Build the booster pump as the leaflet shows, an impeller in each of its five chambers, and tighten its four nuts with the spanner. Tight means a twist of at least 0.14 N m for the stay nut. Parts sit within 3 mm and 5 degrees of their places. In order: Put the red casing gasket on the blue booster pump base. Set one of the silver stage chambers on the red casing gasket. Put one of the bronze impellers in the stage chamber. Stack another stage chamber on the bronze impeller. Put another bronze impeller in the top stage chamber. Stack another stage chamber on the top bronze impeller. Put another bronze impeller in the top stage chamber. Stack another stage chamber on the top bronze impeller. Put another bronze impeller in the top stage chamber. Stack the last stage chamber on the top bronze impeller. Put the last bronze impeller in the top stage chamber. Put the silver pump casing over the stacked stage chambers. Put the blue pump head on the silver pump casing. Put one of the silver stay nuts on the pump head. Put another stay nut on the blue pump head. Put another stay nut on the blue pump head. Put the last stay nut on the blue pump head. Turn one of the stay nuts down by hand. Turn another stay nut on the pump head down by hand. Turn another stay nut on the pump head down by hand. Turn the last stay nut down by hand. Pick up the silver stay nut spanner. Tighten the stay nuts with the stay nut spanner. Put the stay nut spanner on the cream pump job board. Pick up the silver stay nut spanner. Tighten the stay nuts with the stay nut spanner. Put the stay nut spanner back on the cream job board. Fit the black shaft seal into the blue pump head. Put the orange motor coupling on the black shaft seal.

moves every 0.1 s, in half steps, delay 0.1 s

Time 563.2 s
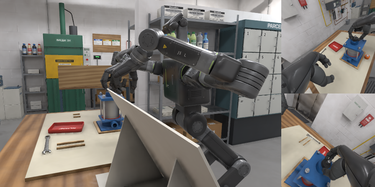C509 R464535499485598491410483461027t515526624i524568625m506567625r490543556l478542551e467499589 L486529440506594534599500483032t515477625i523430626m506430625r490459566l478461560e575513396

R501508502
Rt501510498i499493499m500496499
Rt501500500i500499500m501500500
Rt500499500i500501500m501501500
Rt500498500i500501499m500501499
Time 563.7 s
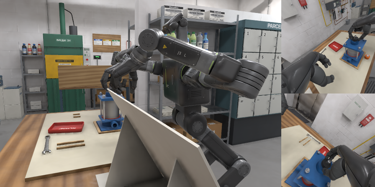C509 R464535499485599491410483461028t515526624i524570626m506568625r490543556l478542551e467499589 L486529440506594534599500483032t515477625i523430626m506430625r490459566l478461560e575513396

Rt500497500i500501499m500502499
Rt500496501i500502500m500502500
Rt500490501i500506501m500507501r500500503l500498502
Rt500489501r500499504l500499503
Rt500487501i500503500r500498507l501498506 L499498503
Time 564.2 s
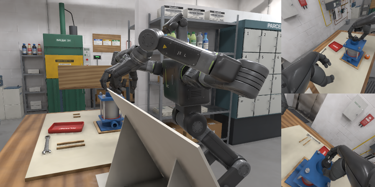C509 R464535499485598491410483461034t515525623i524575626m506573625r490542557l478541552e467499589 L486529440506594534599500483032t515477625i523430626m506430625r490459566l478461560e575513396

Rt500486501l500500504
Rt500486502r500501503l500500502
Rt500492501r500500502l500500502
R501498502t500503500r500500502
Rt500506500
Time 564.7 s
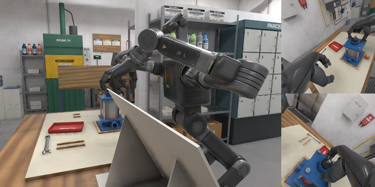C509 R464536499485599491410483461049t515512625i524576625m506576625r490541564l478540558e466500589 L486529440506594534599500483032t515477625i523430626m506430625r490459566l478461560e575513396

Rl500500501
Rt500503500r500499501
hold
R501496502
R501484502t500502499l501499501
R501468504t500500499i500502500m500502500
R501444508500504500500t500499500
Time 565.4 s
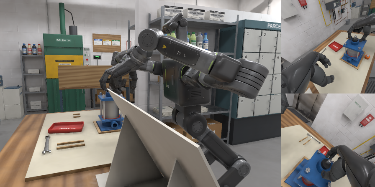C509 R464535499485599491410483460044t515517625i524576625m506576625r490540566l478540559e467499589 L486529440506594534599500483032t515477625i523430626m506430625r490459566l478461560e575513396

R500424517499512498500t500498500e513454500
R499412539499520498500e517444511
R499412564501528497500t500499500e525428529
R504426588503536497500e537414551
R510444598503540497500e552400564
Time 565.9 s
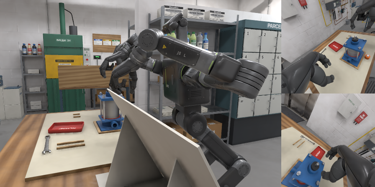C509 R463519506486599493405484472047t515516624i524578625m506578625r490540566l479539560e470488591 L486529440506594534599500483032t515477625i523430626m506430625r490459566l478461560e575513396

R521490594503540497500e557410558
R529528581501540496500e555424542
R533566556501542496500e536448504
R532584529502542495500e500488464
R530594506502540495500
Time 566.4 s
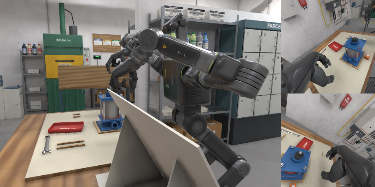C509 R468518526487599498401487505048t515515624i524578625m506578625r490540566l479539560e482469603 L486529440506594534599500483032t515477625i523430626m506430625r490459566l478461560e575513396

R530598494501540496500
R531600485501540496500
R531602480501542496500
R531604474501540496500
R530604470499538496500
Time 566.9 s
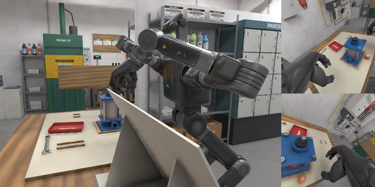C509 R476542525491600503408491538048t515515624i524578625m506578625r490540566l479539560e476475584 L486529440506594534599500483032t515477625i523430626m506430625r490459566l478461560e575513396

R528590471499530498500
R523576475499524498500e484578436
R518560479497518499500e480584456
R514546485497512499500e484580472
R508524493e492548484
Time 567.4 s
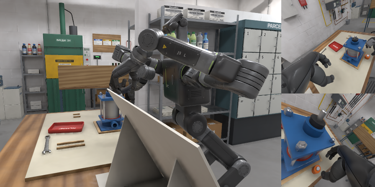C509 R482564518494600505420493559048t515515624i524578625m506578625r490540566l479539560e472492565 L486529440506594534599500483032t515477625i523430626m506430625r490459566l478461560e575514396

R504508499500502500500
hold
hold
hold
R500508500
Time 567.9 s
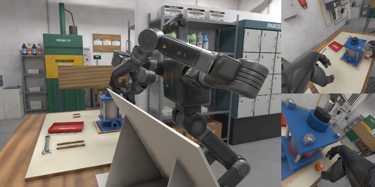C509 R483567517494600505422493562048t515515624i524578625m506578625r490540566l479539560e470498563 L486529440506594534599500483032t515477625i523430626m506430625r490459566l478461560e575513396

R500518500e496528495
R499530498e494550494
R499538498e490562497
R500538500e494552496
R501532502e497538497
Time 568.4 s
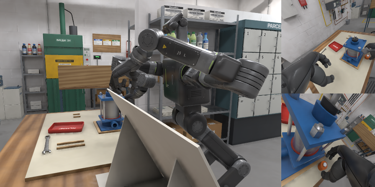C509 R483574516495600505422493562048t515515624i524578625m506578625r490540566l479539560e469506563 L486529440506594534599500483032t515477625i523430626m506430625r490459566l478461560e575513396

R501522502
R503518501
R503510501
hold
hold
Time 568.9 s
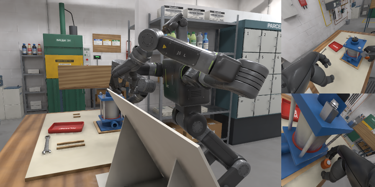C509 R483579516494600505422493562048t515515624i524578625m506578625r490540566l479539560e469512562 L486529440506594534599500483032t515477625i523430626m506430625r490459566l478461560e575513396

hold
Rt500505500i500495500m500495500
hold
Rt500505500i500495500m500495500
Rt500504500i500495500m500495500
Rt500504500i500495500m500495500
Rt500504500i500495500m500495500
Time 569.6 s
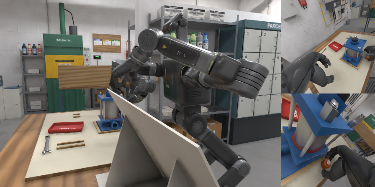C509 R483579516494600505422493562037t515521624i524572625m506572625r490540566l479539560e469512562 L486529440506594534599500483032t515477625i523430626m506430625r490459566l478461560e575513396

Rt500504500i500495500m500495500
Rt500504500i500495500m500495500
Rt500504500i500494500m500495500
Rt500504499i499498499m500498499
Rt501512497i499495498m500495497r500501498l500500498
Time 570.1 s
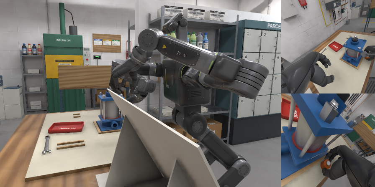C509 R483578516494600505422493562026t515524625i524566626m506565626r490540566l479539560e469512562 L486529440506594534599500483032t515477625i523430626m506430625r490459566l478461560e575513396

Rt502520494i498492497m500492496r500500497
Rt502522493i498490497m500491496l501500497
Ri498489497m500490497r500500497l501501497
Rt501520494m500490496r500500497
Rr500500497l501500498
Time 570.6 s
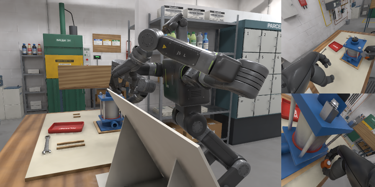C509 R483579516494600505422493562023t516527624i524565625m506565625r490540563l479539556e469512562 L486529440506594534599500483032t515477625i523430626m506430625r490459566l478461560e575513396

Rt500513497i499492498m500493497r500500497l500500498
Rl500500498
R499492503r500501497l500500498
R499482503t500515496i499493498l500501498
R501470502e501478502
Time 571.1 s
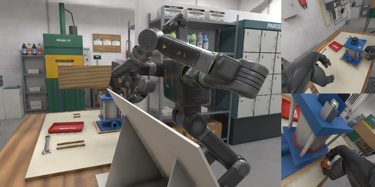C509 R483578516494600505422493562024t515526624i524565625m506565625r490540559l479540553e469512562 L486529440506594534599500483032t515477625i523430626m506430625r490459566l478461560e575513396

R501458502e503464501
R501440502t501515496r499501499l500501499e505446502
R501420502e510426505
R501398502t501516496l500501499e516410509 Le503500501
R501384502t502518495i499492498m499492497r500502499e524394515
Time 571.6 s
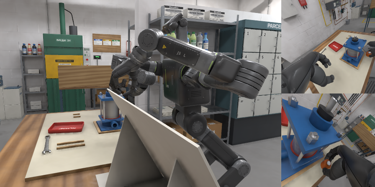C509 R483567516494600505422493562024t515526624i524565625m506565625r490541557l478541551e470502564 L486529440506594534599500483032t515477625i523430626m506430625r490459566l478461560e575513396

R501380502500494500500t502520494i499491497m499490497e535382521
R497378499500488500500t502521494i498490497e554366526
R488380491500482500500i498490497e566366530
R479384482500478500500m500490496e574378529
R460400465499474498500e567406521
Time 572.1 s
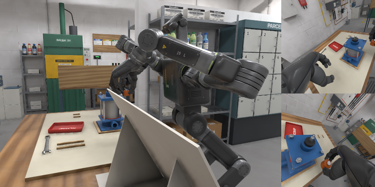C509 R482538515494600504418493556023t515526624i524564625m505565625r490543556l478542551e480472569 L486529440506594534599500483032t515477625i523430626m506430625r490459566l478461560e575513396

R443418452500472500500e543448506
R431446444500474500500e515488488
R431474444500478500500e488522477
R443492454498486501500e480532473
R462498471498492501500e478532480
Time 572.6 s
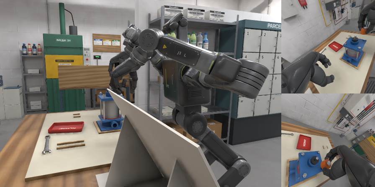C509 R469521503494600503408493538023t515526624i524564625m506565625r490543556l478542551e488462570 L486529440506594534599500483032t515477625i523430626m506430625r490459566l478461560e575513396

R483500487e485522488
R495500498
hold
hold
hold
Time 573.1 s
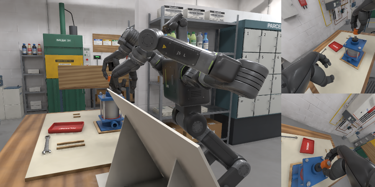C509 R464521499494600502406494535023t515526624i524564625m506565625r490543556l478542551e485466568 L486529440506594534599500483032t515477625i523430626m506430625r490459566l478461560e575513396

hold
hold
R501500502
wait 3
R499504503504500499500
R496510501506500498500
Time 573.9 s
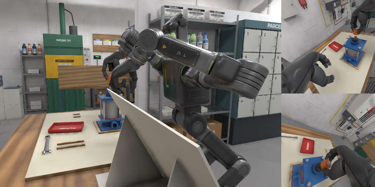C509 R464521499494600503406493535023t515526624i524564625m506565625r490543556l478542551e485466568 L486529440506594534599500483032t515477625i523430626m506430625r490459566l478461560e575513396

R496520501506500498500
R496524501504500499500
R499526503
R501524502e487522492
R501522502e484526491
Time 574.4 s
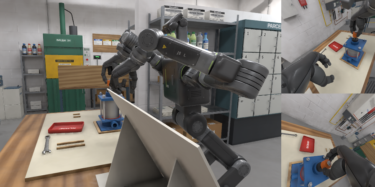C509 R463527499495600506406493534023t515526624i524564625m506565625r490543556l478542551e484468566 L486529440506594534599500483032t515477625i523430626m506430625r490459566l478461560e575513396

R501516502e485524495
R501508502e492514496
hold
hold
hold
hold
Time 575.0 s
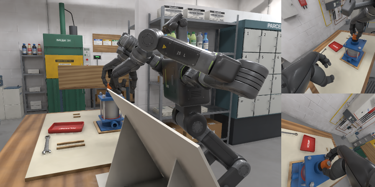C509 R463530499495600506406493534023t515526624i524564625m506565625r490543556l478542551e481473566 L486529440506594534599500483032t515477625i523430626m506430625r490459566l478461560e575513396

Rt501516496i499493498m500493497
Rt500505499i500498499m500497499
Rt500499500i500501500m500501500
Rt500499500i500501500m500501500
Rt500499500i500502500m500502500
Rt500498500i500502500m500502500
Rt500495500i500506500m500507500r500499501l500499501
Rt500491500i500510500m500510500r500499502
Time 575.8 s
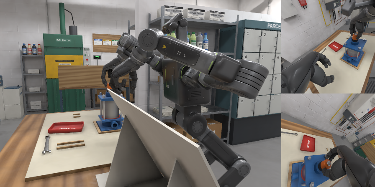C509 R463530499495600506406493534028t515524624i524567625m506567625r490543556l478542551e481473566 L486529440506594534599500483032t515477625i523430626m506430625r490459566l478461560e575513396

Rt500494500r500498506l501498505
Rr500499504l501499504
Rr500497504l501499506
Rm501500500r500498504
Rl500499504
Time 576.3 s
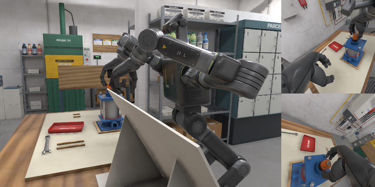C509 R463530499495600506406493534045t515517624i524577625m506577625r490541561l479540556e481473566 L486529440506594534599500483032t515477625i523430626m506430625r490459566l478461560e575513396

Rl500500502
Rr500501501
Rr500501501
Rr500501501
hold
R501492502r500500501
R501480502
R500460506500496500500
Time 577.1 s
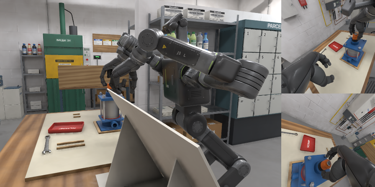C509 R463530499495600506406493534046t515516624i524577625m507577625r490540566l478539560e481473566 L486529440506594534599500483032t515477625i523430626m506430625r490459566l478461560e575513396

R498438513496490501500e512470528
R492438531494480500500e516456558
R485454554490470501500e507464593
R479478571487464500500e491490618
R476496574487462500500e481516626
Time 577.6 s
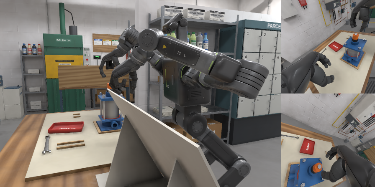C509 R462518503494600502403494523046t515516624i524577625m507577625r490540566l479539560e483466576 L486529440506594534599500483032t515477625i523430626m506430625r490459566l478461560e575513396

R476508570487462498500e477540621
R478514565489462498500e479554616
R480516562489462498500e488558615
R481516560488462496500e498558613
R481516560488462496500e507558604
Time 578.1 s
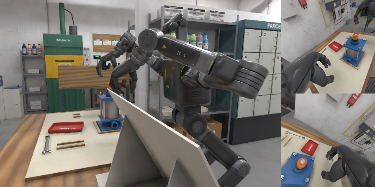C509 R456520519496599490400496491046t515516624i524577625m507577625r490540566l479539560e479475606 L486529440506594534599500483032t515477625i523430626m506430625r490459566l478461560e575514396

R479516561487462494500
R479516561487462494500
R478518559489462493500
R478516559489462493500
R477516561489464493500
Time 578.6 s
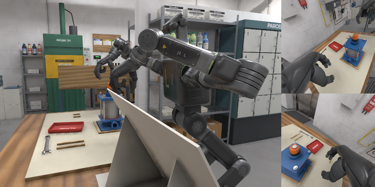C509 R451524533506598481408498460046t515516624i524577625m507577625r490540566l479539560e482490631 L486529440506594534599500483032t515477625i523430626m506430625r490459566l478461560e575513396

R477516566489464493500
R475516568491462493500
R475514568493462492500e524536538
R475510568493466492500e520528527
R478506559495474493500
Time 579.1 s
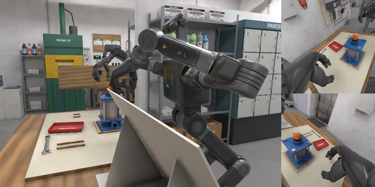C509 R446528548519595477425499434046t515516624i524577625m507577625r490540566l479539560e489503644 L486529440506594534599500483032t515477625i523430626m506430625r490459566l478461560e575513396

R484504546496482495500
R491500529499488496500
hold
R499498504500498500500
hold
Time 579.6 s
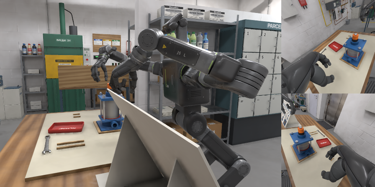C509 R443529558527594478435500424046t515516624i524577625m507577625r490540566l479539560e491506647 L486529440506594534599500483032t515477625i523430626m506430625r490459566l478461560e575514396

hold
hold
hold
hold
hold
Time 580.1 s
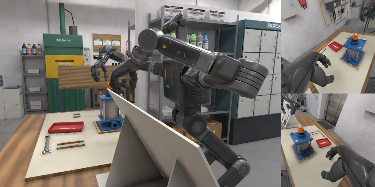C509 R443529558526594478435500424046t515516624i524577625m507577625r490540566l479539560e491506647 L486529440506594534599500483032t515477625i523430626m506430625r490459566l478461560e575513396

hold
hold
hold
hold
hold
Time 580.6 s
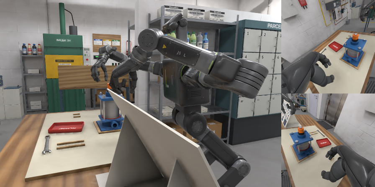C509 R443529558526594478435500424046t515516624i524577625m507577625r490540566l479539560e491506647 L486529440506594534599500483032t515477625i523430626m506430625r490459566l478461560e575513396

done
